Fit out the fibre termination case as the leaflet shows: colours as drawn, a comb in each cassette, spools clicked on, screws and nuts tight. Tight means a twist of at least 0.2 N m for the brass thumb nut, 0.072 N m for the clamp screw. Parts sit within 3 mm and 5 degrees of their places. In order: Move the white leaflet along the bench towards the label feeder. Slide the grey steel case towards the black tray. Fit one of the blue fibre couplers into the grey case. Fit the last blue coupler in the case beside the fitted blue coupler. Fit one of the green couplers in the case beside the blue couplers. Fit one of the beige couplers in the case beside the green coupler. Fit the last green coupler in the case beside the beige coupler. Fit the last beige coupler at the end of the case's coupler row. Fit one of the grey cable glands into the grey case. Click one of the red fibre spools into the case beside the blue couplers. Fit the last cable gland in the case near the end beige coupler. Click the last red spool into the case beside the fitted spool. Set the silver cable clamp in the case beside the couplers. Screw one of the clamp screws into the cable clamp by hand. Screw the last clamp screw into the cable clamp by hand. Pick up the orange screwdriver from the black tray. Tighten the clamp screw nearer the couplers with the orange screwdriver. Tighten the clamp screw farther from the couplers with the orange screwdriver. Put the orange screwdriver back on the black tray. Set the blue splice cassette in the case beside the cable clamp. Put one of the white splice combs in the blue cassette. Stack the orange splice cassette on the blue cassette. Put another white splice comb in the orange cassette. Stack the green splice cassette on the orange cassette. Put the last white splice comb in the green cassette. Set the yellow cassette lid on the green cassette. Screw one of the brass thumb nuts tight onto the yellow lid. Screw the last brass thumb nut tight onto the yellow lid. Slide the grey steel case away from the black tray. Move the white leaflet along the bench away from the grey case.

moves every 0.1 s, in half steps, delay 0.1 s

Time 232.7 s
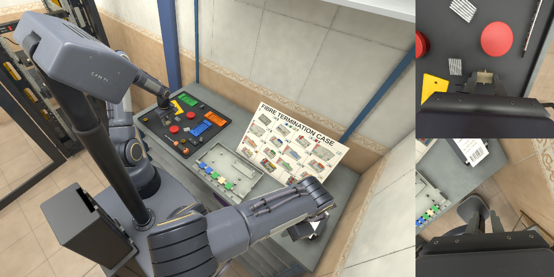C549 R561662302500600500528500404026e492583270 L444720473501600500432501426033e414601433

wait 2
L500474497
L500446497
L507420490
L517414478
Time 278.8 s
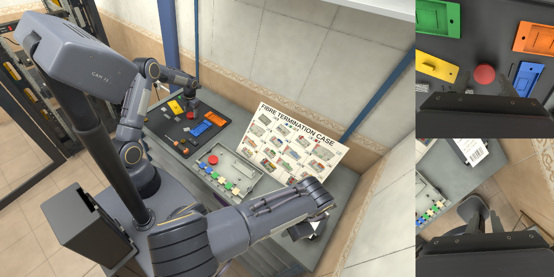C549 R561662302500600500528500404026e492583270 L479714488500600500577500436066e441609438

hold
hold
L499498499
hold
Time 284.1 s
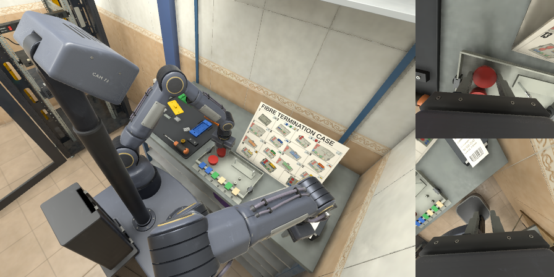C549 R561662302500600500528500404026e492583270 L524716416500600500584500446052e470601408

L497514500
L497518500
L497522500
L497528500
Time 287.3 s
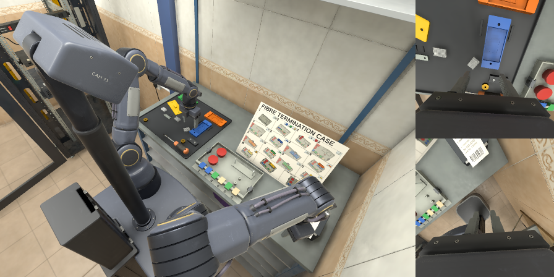C549 R561662302500600500528500404026e492583270 L479701456500600500579500438066e433591420

L414498575501506501500
L414498572501506501500
L416500571500504500500
L414502572500504500500
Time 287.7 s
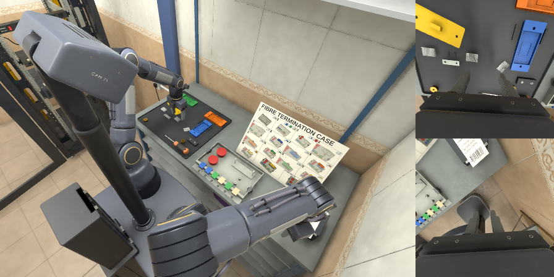C549 R561662302500600500528500404026e492583270 L460701472500600500576500435066e425593424

L423506567500504500500
L439520552500504500500
L460534533
L483540514
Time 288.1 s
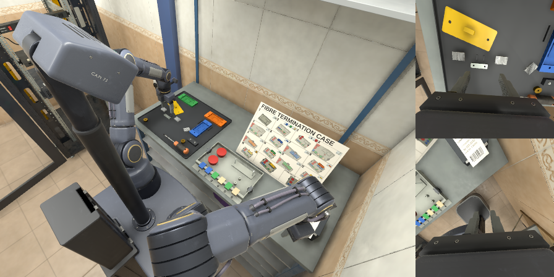C549 R561662302500600500528500404026e492583270 L444703486500600499574500433066e420597430

L493538504
L499524499
hold
hold
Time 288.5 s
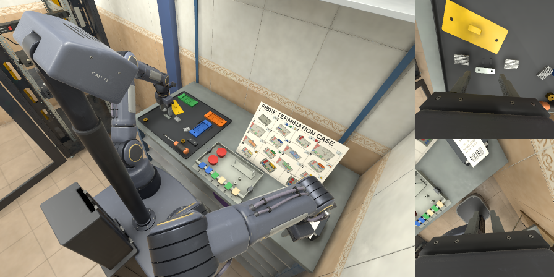C549 R561662302500600500528500404026e492583270 L441711489500600499574500433066e421601434

L499498499
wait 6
L500498497
hold
L500498497
hold
hold
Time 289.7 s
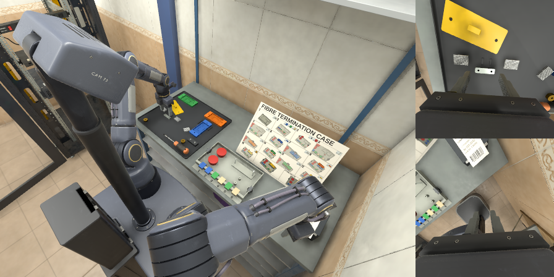C549 R561662302500600500528500404026e492583270 L442711488500600500574500433066e421601434

L500518497
L500536497501502499500
L499540496
L499532496500500500477
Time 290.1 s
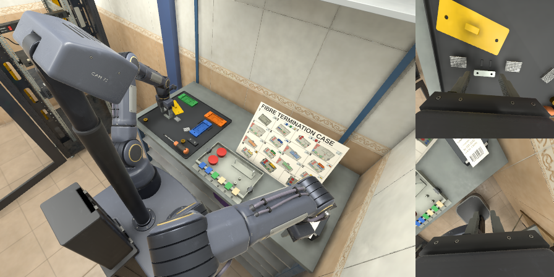C549 R561662302500600500528500404026e492583270 L442716488500600500573500432066e421603435

L499518499501500501500
hold
hold
hold
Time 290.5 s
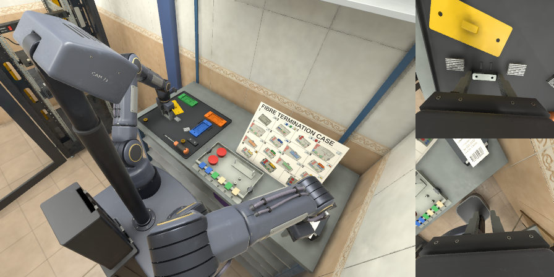C549 R561662302500600500528500404026e492583270 L442720488500600501573501432054e422605437

hold
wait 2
L499472499
L500444497
L507420487500504500500
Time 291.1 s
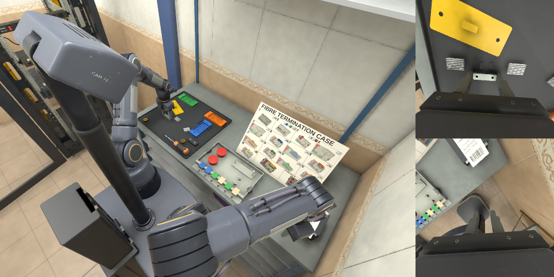C549 R561662302500600500528500404026e492583270 L442718488500600501573501432053e422604436

L522412473500510500500
L542434448500520500500
L562468426497528500500
L570490417499532501500
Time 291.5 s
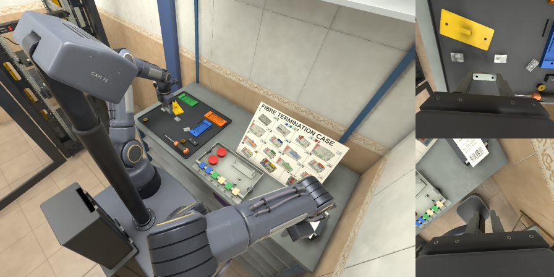C549 R561662302500600500528500404026e492583270 L447702482500600501568501426053e420595427

L575498413500534500500
L572500413499534499500
L573498412499534499500
L570498415500532500500
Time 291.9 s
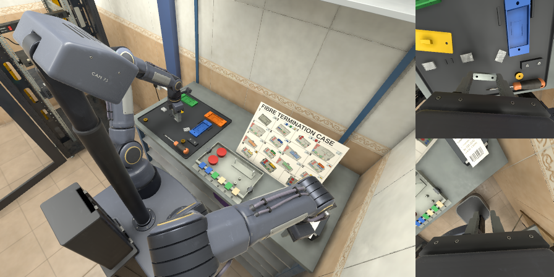C549 R561662302500600500528500404026e492583270 L463701464500600500547501412053e423591421

L572500413500534500500
L573500415500534500500
L572498416500534500500
L572498413499534499500
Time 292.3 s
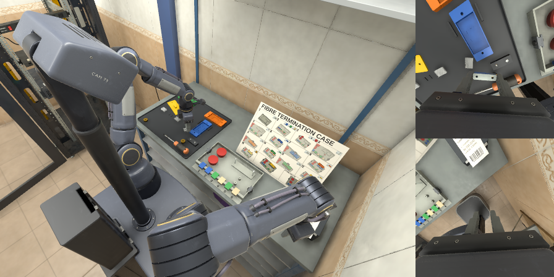C549 R561662302500600500528500404026e492583270 L477701448500600501526501404053e429589418

L573500412499534499500
L573500412500532500500
L573498415500534500500
L573498415499534499500
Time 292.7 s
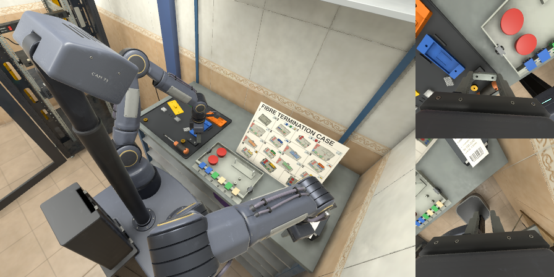C549 R561662302500600500528500404026e492583270 L495701427499600501499501400053e439590416

L570500415499532499500
L572500413500534500500
L572500413500534500500
L572500413499534499500
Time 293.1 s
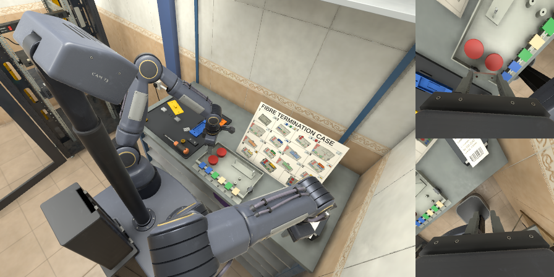C549 R561662302500600500528500404026e492583270 L511701409500600501473501404053e452592412

L572498416499534499500e562526481
L572498416500534500500
L569500419500532500500
L565508420499530499500
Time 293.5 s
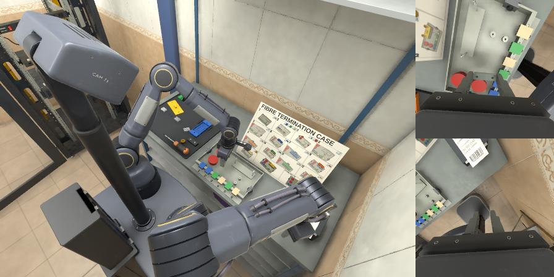C549 R561662302500600500528500404026e492583270 L527701390499600501450500414053e466598407

L555518433499526499500
L536530454500518497500
L520540475501510499500
L507544490
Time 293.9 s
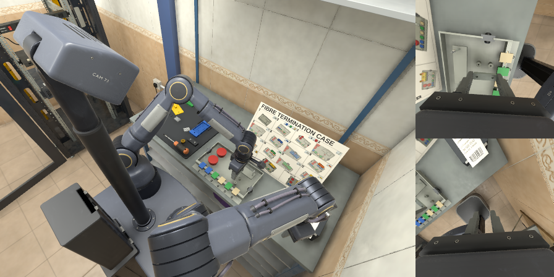C549 R561662302500600500528500404026e492583270 L540705376499600501434500425053e479605401

L499542499499502499500
L497524503
L496508501500500500500
hold
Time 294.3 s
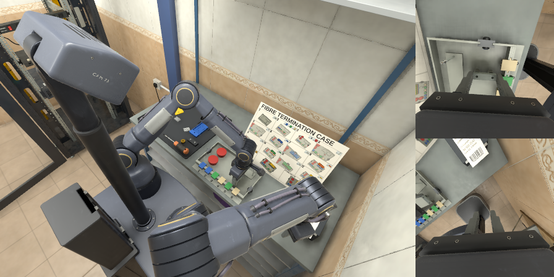C549 R561662302500600500528500404026e492583270 L541713375500600500432500427053e483609400

hold
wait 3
L497496503
hold
hold
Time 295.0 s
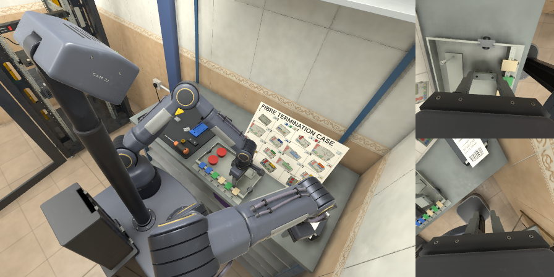C549 R561662302500600500528500404026e492583270 L541714375500600501432500427053e483609400

hold
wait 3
L497502500
L499504501499500499500
L499508501
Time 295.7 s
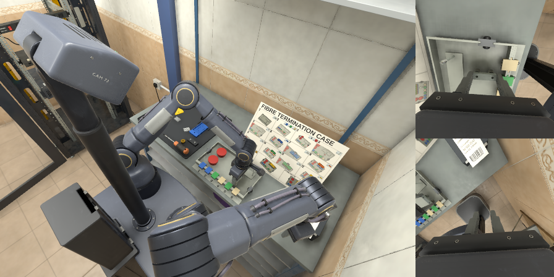C549 R561662302500600500528500404026e492583270 L541714375500600501432500427053e483609400

L499508501
L499506499
hold
L497502500
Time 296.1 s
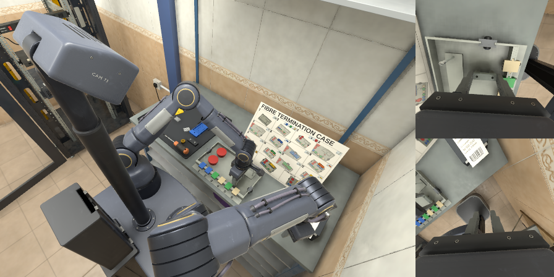C549 R561662302500600500528500404026e492583270 L541715375500600500432501426053e484610400

L497502500
hold
L497498500500500500500
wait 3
L497500500500502500510
L497502500500502500505
hold
hold
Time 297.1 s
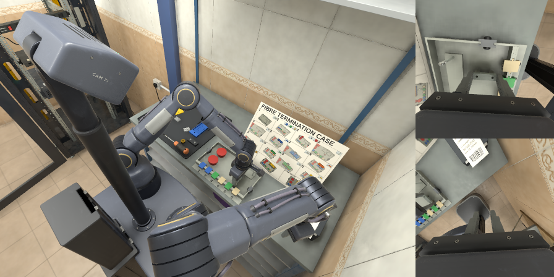C549 R561662302500600500528500404026e492583270 L541715375500600500432501427058e484610400

hold
hold
hold
hold
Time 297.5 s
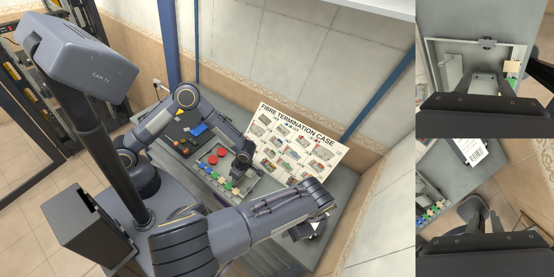C549 R561662302500600500528500404026e492583270 L541716375500600500432500427058e484610400

L497474500
L496448501500498500463
L487434513499490499500
L476436524500482500500
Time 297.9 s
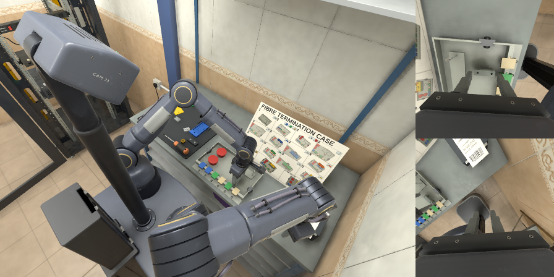C549 R561662302500600500528500404026e492583270 L541709375500600500433500426056e482608400

L466458536500472500500
L458482543500466500500
L456498546499462501500
L456500546500462500500
